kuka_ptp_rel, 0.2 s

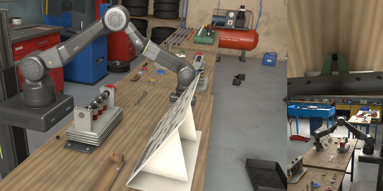R joints -13 64 51 0 65 100, 730 87 835, 0 0 -100, 100 5 0, 12. Torso joints 445. Base. Camera 840 -980 1400, -24 89 -40, 96 28 5

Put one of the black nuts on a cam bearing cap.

PTP_REL {A1 -0.02, A2 -0.43, A3 -0.01, A4 -0.02, A5 0.46, A6 0.05}
GRIP(0.3)
